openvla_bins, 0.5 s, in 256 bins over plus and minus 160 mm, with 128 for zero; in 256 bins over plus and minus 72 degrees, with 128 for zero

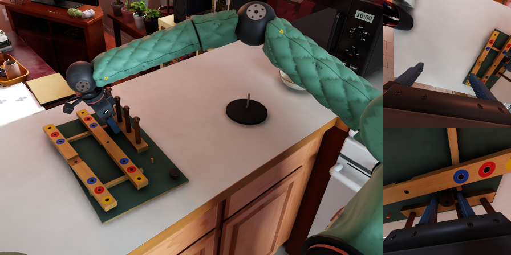R -255 -8 1127, 24 63 74, -57 -52 64, 47. L -528 -50 707, -2 78 62, 73 -41 55, 110. Camera 1655, 2 -78 -62

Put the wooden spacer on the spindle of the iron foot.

128 128 128 128 128 128 55 128 128 128 128 128 128 255
